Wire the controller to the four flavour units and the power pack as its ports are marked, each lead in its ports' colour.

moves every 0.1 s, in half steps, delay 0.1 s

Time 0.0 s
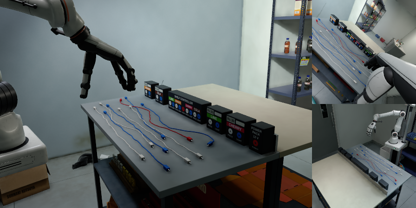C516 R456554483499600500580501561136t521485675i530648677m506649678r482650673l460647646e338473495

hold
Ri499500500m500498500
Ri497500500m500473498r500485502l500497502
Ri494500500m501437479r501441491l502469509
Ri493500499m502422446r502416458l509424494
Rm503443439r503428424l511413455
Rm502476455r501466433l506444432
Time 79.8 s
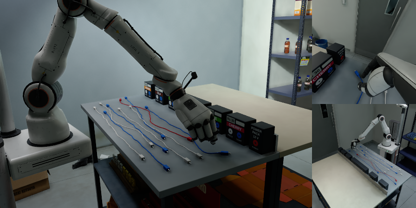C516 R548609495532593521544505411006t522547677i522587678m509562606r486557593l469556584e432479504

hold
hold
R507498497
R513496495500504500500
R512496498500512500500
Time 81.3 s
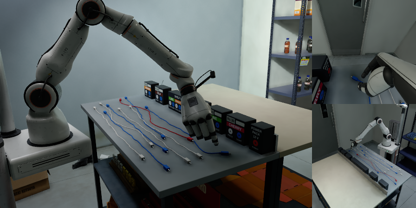C516 R552609494538593500488505401006t522547677i522587678m509562606r486557593l469556584e446488512

R504500500500520500500
R507502497500514500500
R507504497
R506502498500502500500
hold
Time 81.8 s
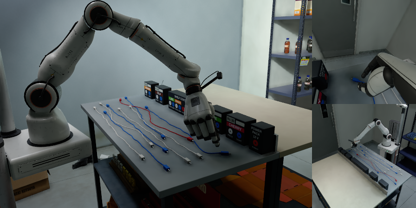C516 R555610493537593495477504403006t522547677i522587678m509562606r486557593l469556584e450492513

R497498499
hold
R499498498
R507504495
R514512491
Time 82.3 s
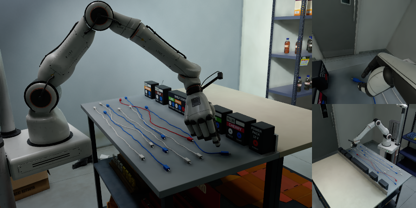C516 R555610493538593495477504403006t522547677i522587678m509562606r486557593l469556584e451492513

R519522487
R519528487
R513528489
R508524493
R503520497
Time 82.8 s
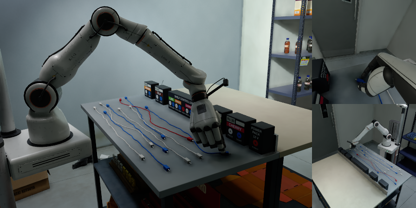C516 R560617490537593495477504403006t522547677i522587678m509562606r486557593l469556584e457497512

R500514500
hold
hold
R498502501t500506500i500497501
R498500501
Ri500496500
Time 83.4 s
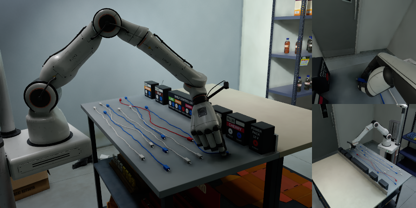C516 R560619490538593495477504403003t522549677i522585678m509562606r486557593l469556584e457498512

Rt500505500i501493500
Rt500503499i501495499
Rt500508497i501492497m500500497r500500498l501500498
Rt501512495i502488495m500499495r500500496l501501496
Rt501513495i502487495r500500496
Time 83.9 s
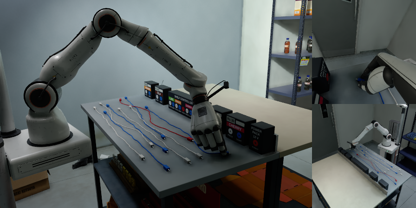C516 R560619490538593495477504403000t522552677i523582678m509562604r486557592l470556583e457498512

R496498501t501513496m500500495r500500496l501501496
R496490501i502488496m500500495r500500496l501501497
R496478501t501511497i501490497r500500496l501501497
R499466503500494500500t501507498i501494498m500500496r500501496l500501497
R500458506500488500500t501506499i501495499m500500496r500501496l500500497
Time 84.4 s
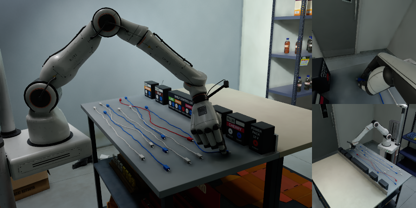C516 R560617490537593495477504403000t522552676i523581678m509562597r486557586l470557578e456497512

R500458511500480500500m500500496r499501497l500501497
R500462517500472500500m500501497r499502498
R504468522500468500500i500493498
R505474526500466500500t501508497i501492497m500501498r500502499l500500499
R507484530500466500500t501509497i501491497m500501498r500502498l500500499
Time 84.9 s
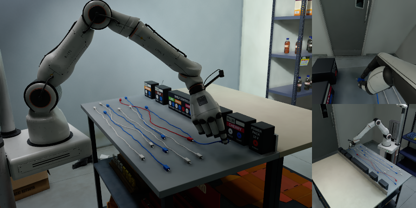C516 R561607495537593504501504400000t522552677i523582679m509563592r486559582l470559574e447489511

R509492531500466500500t501511497i502490497m500501498
R514500531501466497500t501512497i502489497m500501498r499501498l500501499
R518508530501468497500t501513496i502488496
R517514523500474500500
R518518519500482500500
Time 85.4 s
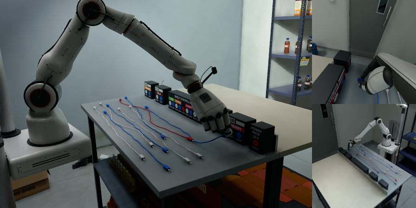C516 R565606503535593515529504404000t522553677i523582678m510564590r485561580l469560573e445487510

R516520515502490499500
R514516510
Rt501511497i501490497
R500500500t501507498i500494498
R497496499499500498500t501505498i500495498m500499501l501499501
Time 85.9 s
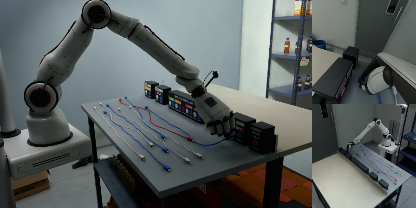C516 R569611507533593518538505407000t522553677i523582678m510564590r485561580l469560573e449490511

Rm500499502r500500501
Rt501506498r500499502l501499502
R498498501i501495499
R507498506
R516498509
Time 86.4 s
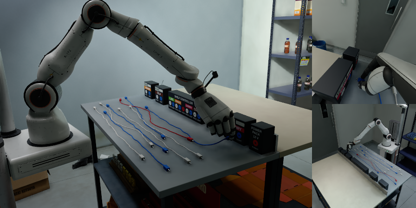C516 R569611507533593518538504407000t522552676i522582678m510563591r485560582l469559574e449490511

R521498511500498500500
R519496510
R514496508
R508496505
R506498504
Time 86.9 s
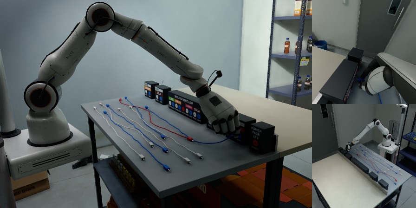C516 R574611510533593518538504408000t522552676i523583679m510563591r485560582l469559574e452493512

R506498504
R503498503i501494498m499500501
R503496503
Rt502507499i501492498
Rt502508498i501491497m500500499r500501499l500500499
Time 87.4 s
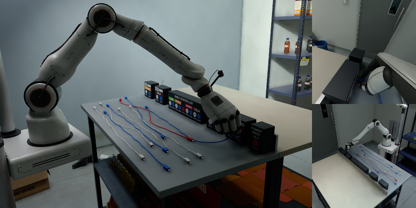C516 R576611510533593518538504408000t521552676i523583678m509563592r485560582l469559574e453494512

Rt502509498i501490497m500500498r500501498
Rt503510497i502489497l500501498
Rt503514495i502486495
R503498501t503518494i503482494
Ri503481493m500501499r500501499
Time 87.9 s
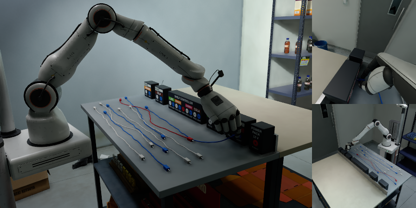C516 R576611510533593518538504408000t521553676i523582678m509563590r486561580l468559573e453494512

R503500503t504518494
R503500503
R504500505
R506500504
hold
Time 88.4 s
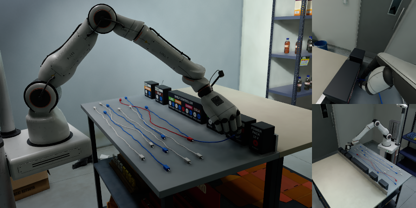C516 R576611510533593518538504408000t521553676i523582678m509564590r486561580l468560572e454494512

hold
hold
R505498507
R505496509
hold
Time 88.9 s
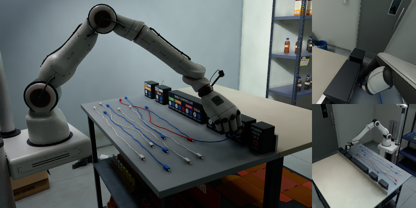C516 R576611511533593518538504408000t520554676i522582678m509564590r486561580l468560572e454495513

hold
hold
hold
R505504507t506518494
R505508507
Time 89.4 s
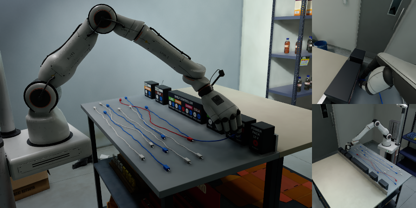C516 R577611511533593518538504408000t520554676i522582678m509565590r486561580l468560572e454495513

hold
R505504507
hold
hold
hold
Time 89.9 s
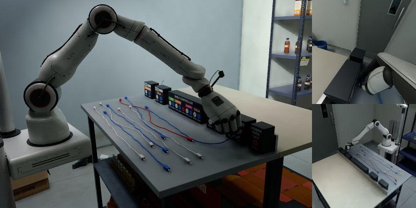C516 R576612511533593518538504408000t521554676i522582678m509565590r486561580l468560572e454495513

R501502504t503509497i501491497
R499502503t499500500i500499500
R498502501t500499500i500501500
R496502501t500498500i500501500
R490500497t500498500i500502500
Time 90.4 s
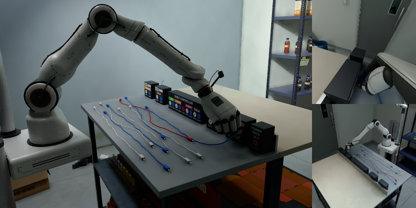C516 R576612511533593518538504408001t521552676i522584679m509565590r486561580l468560572e454495513

R484500491t500498500
R478500487500502500500
R478500487
R486502492
R490508495t501499500m500501504r500500504l500500503
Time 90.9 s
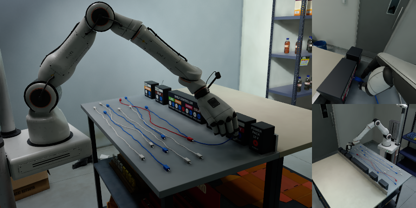C516 R572612509533593518538504407004t520550676i522585679m509564590r486561580l468560572e452493512

Rt501498500m500498509r500496508l501497507
Rm500499506r500498505l502495507
Ri500500499m500498509r500497508l501497507
Rm500499507r500499507l500501504
Rt500502500i500495499m500499508r500499507l501500505
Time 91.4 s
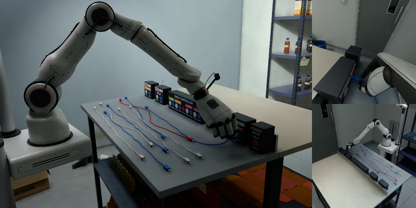C516 R571614508533593518538504407005t521548676i522585678m509562600r486558589l469555581e451493512

Rt500504500i500496500
Rl501499502
Rt500504500i500496500
Rt500504500
Ri501496500
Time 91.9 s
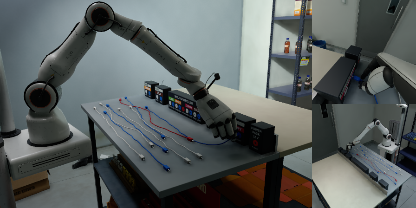C516 R571614508533593518538504407000t522553676i523579678m509562605r486557594l470555585e452493512

Rt500504500i501496500
Rt500501500i501496500
Rt500504499i500496499m500500499r500500499l500500499
Rt501510497i501491497m500499495r500500496l501500496
Rt501512496i502489496
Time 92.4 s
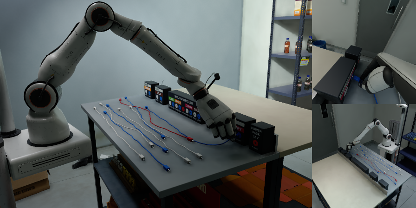C516 R571614508533593518538504407000t521555677i523577678m509562604r486557593l470555583e451493512

Rt501509497i502492497m500500495r500500496l501501496
Rt501506498i501494498m500500495r500500496l501501496
Rr500500496
Rm500500496r500501496l500501497
Rm500501497l500501498
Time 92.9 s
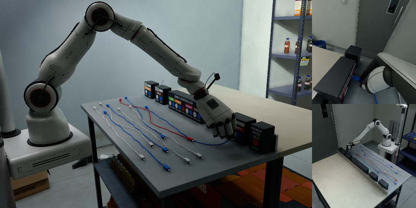C516 R571614508533593518538504407000t521555676i523577678m509561596r486557586l470557577e451493512

R500498500
R501496502r499502498
R503494503
R506492504r499501499
R507492506t501507498m500500501r500500501l500500501
R508492510i501492497
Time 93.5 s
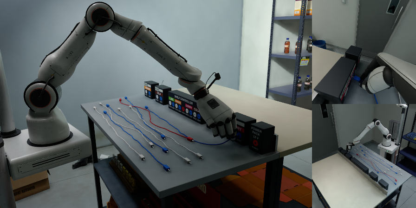C516 R572613508533593517537504407000t520556676i523577678m509562595r486559584l470557576e452493512

R511494511t502509498i501491497
R513494512i502489497l501500500
R514494514t503510497i502488496r500500499
R516494515t503510497i502486496m500500499l501500499
R517494517t504511497i503484495r500501498
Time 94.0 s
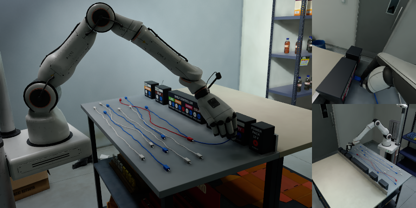C516 R572613509532593517537504407000t519558676i523579679m509563595r486559585l469558577e452493512

R520492518t504512496i503483494m500500498
R522492519t504512496i503481493m500500498r500501498l500501499
R523492521t504513496i503480493m500501498l500501498
Rt505514495i504478492m500501498r499501498
hold
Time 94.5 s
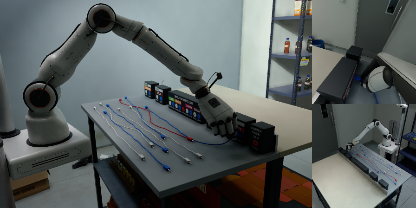C516 R573613509532593516535504407000t518561675i522581680m509563593r486560583l469558575e453494513

R516492515t505515494i504476491m500500498r499501498l500501499
R512492510
R508494505t505515495m500500498r500501498l500501498
R503494503
hold
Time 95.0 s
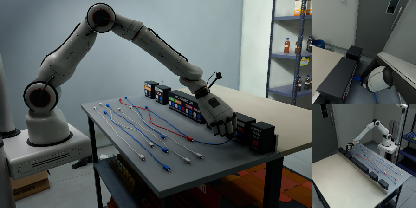C516 R572613509532593517536504407000t518561675i523580679m509564591r485561581l468560573e453494512

hold
hold
R499496503t504513495i504479492r500500501l501499501
R494496500t503503498i502490496m500498505r500498506l502497504
R494498500t502491500i500502498m499498511r501495508l501498506
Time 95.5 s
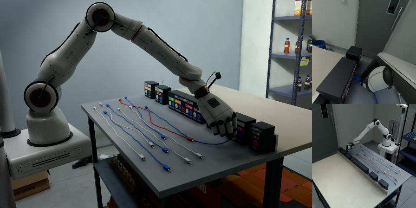C516 R572613509533593517537504407000t519560676i523579679m509564590r486561580l468560572e452493512

Rt501489501i499507500m499499513r500498507l501498507
R499502498t501489501i499508500
R499506496i499507501m500499504r500500503
Rt500498500i499502500m500500502r500500503l500500502
Rr500500503l500500502
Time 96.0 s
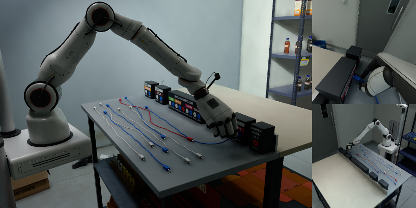C516 R572614509533593518538504407006t522547676i522586678m509562604r486557589l469557580e452493512

R497498499m500500501r500500503l500500502
Rr500500503l500500502
Rt500502500i500497500l501499502
R497500499t500504500i501495500r500500501l501499502
R497502499i501495500
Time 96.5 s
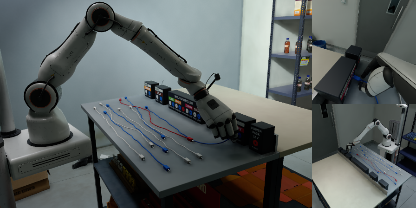C516 R572614508533593518538504407003t521548676i522584678m509562605r486557594l469556584e452493512

R497502499t500504500i501495500
Rt500504500i500495500
R498498501i500495500
Rt500504500i501495500
Rt500502500i501496499
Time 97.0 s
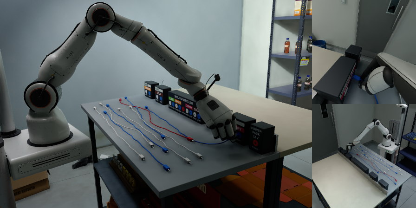C516 R572615508533593518538504407000t521553677i523578679m509562605r486557594l470555585e452493512

Rt501509497i502490496m500500497r500500497l500500497
Rt501515495i502484494m500499495r500500496l501500496
R500494500t501515495r500500496l501501496
R502492499i502484495m500500495r500500496l501501496
R502490499t502515495i503483494m500500495r500500496l501501496
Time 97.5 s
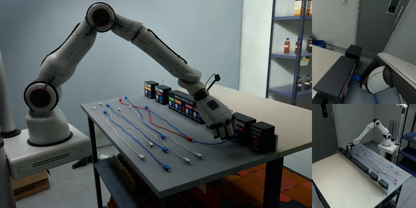C516 R572614508533593518538504407000t521555676i523576678m509561601r486557590l470556581e452493512

R503490501t502517494i503481493r500500496
R506492504t503519493i504480492m500500496r500501496l500501497
R507494506m500500496r499501496l500501497
R510494509t503518494m500500496r499501496l500501497
R511494513m500501496r499501496l500501497
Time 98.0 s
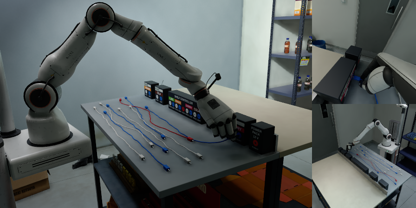C516 R572614508533593517537504407000t521556676i524576679m509561594r486558583l470558575e452493512

R514494514
R514494516
Rm500502498r500502499l500501499
hold
R514490514
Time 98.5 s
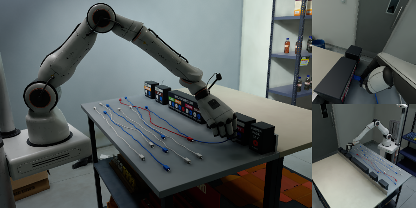C516 R572614508532593517536504407000t520557675i524577679m509563590r486559580l469559572e453494512

Rr499502499
hold
R511494511
R514490514
R516490515
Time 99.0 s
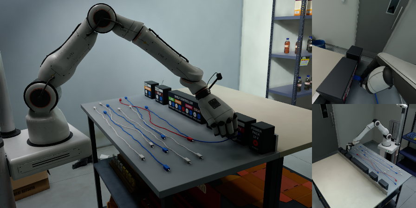C516 R573614509532593517536504407000t520557676i524577679m509564589r485561579l469560572e453494512

R517490517
hold
R515490518
R516488515
R518488513
hold
R516490515
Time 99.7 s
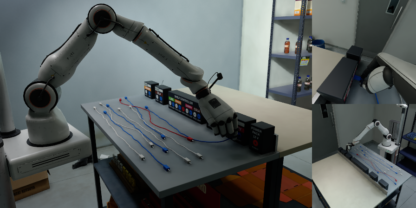C516 R573614509532593517536504407000t520558675i524578679m509564589r485561579l469560572e453494513

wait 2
R505494507t503513495i502480492m500500501r500500501l501499501
R496498500t503503498i501491496m500501505r500499502l502497504
R496498500t502493501i500504499m500496510r500498507l501498507
Rt501489502i499509500m500498513r500497508l501498507
Rt501488502i499509500l500499505
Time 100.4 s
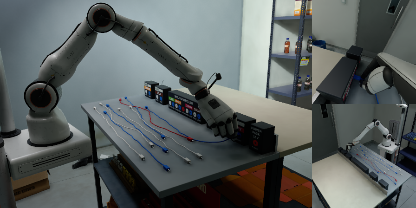C516 R573614509533593518537504407000t521555675i523580678m509562597r485559584l469557577e453493512

R498494501t500493501i499508500m500501506r500500503
R504482505t500498500i499503500r500500503l500500502
R506466511500502500500i499500500r500500503l501500502
R493456511500508500500i500499500r500500503l501500502
R478456508500516500500r500500503l501500502
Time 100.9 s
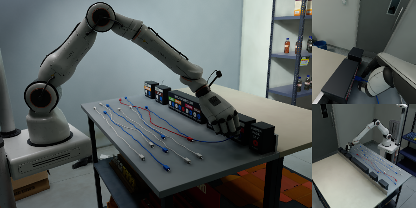C516 R574609511533593517536504407008t521546677i522588678m509562605r486558591l469556582e451492513

R464460511500526500500i500499500l500500502
R459468517500532500500r500499502
R456474521500536500500l501499501
R457480522501538502500
R457488522501538502500
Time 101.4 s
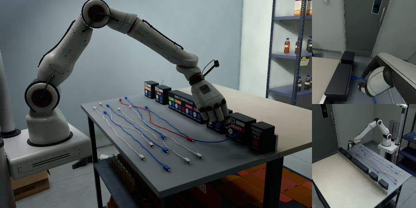C516 R565600514537592509513504401007t521546677i522587678m509562605r486557594l469556584e446489516

R460492524501538502500
R462494523501538502500
R463494522501538502500
R463498522501538502500
R464500524501536502500
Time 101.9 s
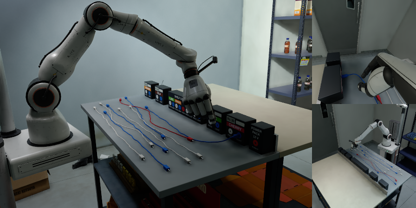C516 R554597520537593494474504404007t521546677i522586678m509562605r486557594l470555585e448493524

R462502523501538502500
R463504522500538500500
R463506522500538500500
R464506524501538502500
R462510525501538502500
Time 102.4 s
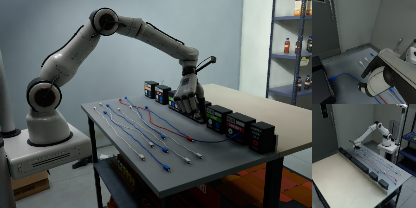C516 R545598526534592482444504417007t521546677i522586678m509562605r486557594l470555585e452497528

R462514523501538502500
R460518524501536502500
R461522521502536499500
R467530514502530499500
R476536505501522502500
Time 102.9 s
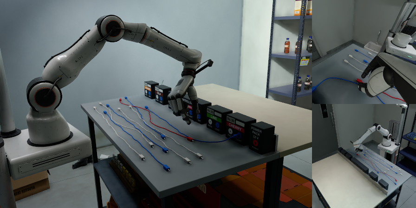C516 R535602532526592472419505441007t521546677i522586678m509562605r486557594l470555585e456504532

R490534497501512502500
R499528492
R502512493
R499502496
R497498499
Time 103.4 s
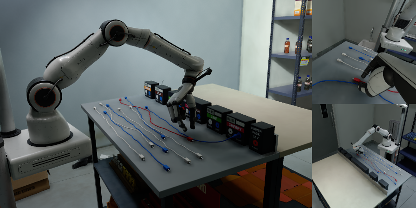C516 R532610532522593469414504450007t521546677i522586678m509562605r486557594l470555585e459507532

hold
R499500496
R499506492
R498514484500502500500
R499522479
R500528477500502500500
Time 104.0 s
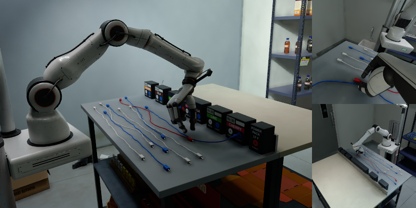C516 R532612530522593469413504451007t521546677i522586678m509562605r486557594l470555585e460508531

R500528483
R500526489
R499520496
R499514496
hold
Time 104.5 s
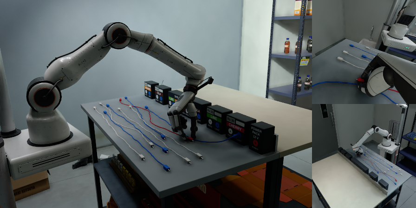C516 R532618526521593469413504451006t521546677i522586678m509562605r486557594l470555585e462510531

hold
Ri499502500
R499508498
Rt500503500i500499501
R500504500t500506500i500498501
R500502500i500497501
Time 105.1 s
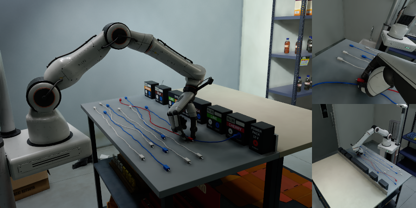C516 R532618526521593469413503451005t521547677i522584678m509562605r486557594l470555585e462510531

R501502497t500505500i500494500
Rt500505500i501493500
Rt500504499i501495499
Rt501510497i502489497m500499498r500500497l500501498
Rt501516495i502484494m500499495r500500496l501500496
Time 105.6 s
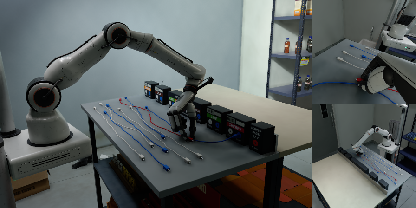C516 R532618526521593469413504451000t521552677i523582679m509562605r486557594l470555585e462510531

Rt501517495i502483494r500500496l501501496
R500502500m500500495r500500496l501501496
R499492498m500500495r500500496l501501496
R499482498r500501496
R502464493502496499500t501514496i502486496m500500496r500501496l500501497
